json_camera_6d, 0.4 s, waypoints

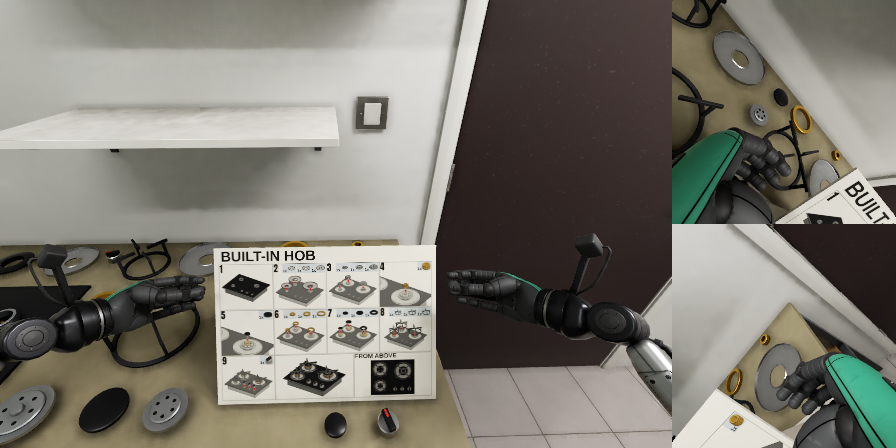R 221 109 551, -94 -1 34, 34 -6 94, 49, tips 15 15 124, 21 79 125, 4 79 125, -12 80 122, -27 82 109. L -256 118 545, 91 -4 40, 41 4 -91, 50, tips 15 -14 124, 21 -79 125, 4 -79 125, -12 -80 122, -27 -82 109. Base. Camera 602, 0 -84 -53
{"right": {"position": [0.221, 0.109, 0.551], "rotation": [-0.013, -0.998, -0.057, 0.345, -0.058, 0.937], "gripper": 0.049, "thumb": [0.015, 0.015, 0.124], "index": [0.021, 0.079, 0.125], "middle": [0.004, 0.079, 0.125], "ring": [-0.012, 0.080, 0.122], "little": [-0.027, 0.082, 0.109]}, "left": {"position": [-0.256, 0.118, 0.545], "rotation": [-0.021, -0.998, -0.056, 0.406, 0.043, -0.913], "gripper": 0.050, "thumb": [0.015, -0.014, 0.124], "index": [0.021, -0.079, 0.125], "middle": [0.004, -0.079, 0.125], "ring": [-0.012, -0.080, 0.122], "little": [-0.027, -0.082, 0.109]}, "base": [0.000, 0.000, 0.000]}

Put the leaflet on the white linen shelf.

{"right": {"position": [0.190, 0.145, 0.568], "rotation": [-0.014, -0.998, -0.055, 0.345, -0.056, 0.937], "gripper": 0.037, "thumb": [0.015, 0.022, 0.124], "index": [0.021, 0.072, 0.125], "middle": [0.004, 0.073, 0.125], "ring": [-0.012, 0.073, 0.122], "little": [-0.027, 0.077, 0.109]}, "left": {"position": [-0.225, 0.153, 0.564], "rotation": [-0.019, -0.998, -0.055, 0.406, 0.043, -0.913], "gripper": 0.038, "thumb": [0.015, -0.020, 0.124], "index": [0.021, -0.073, 0.125], "middle": [0.004, -0.073, 0.125], "ring": [-0.012, -0.073, 0.122], "little": [-0.027, -0.078, 0.109]}, "base": [0.000, 0.000, 0.000]}
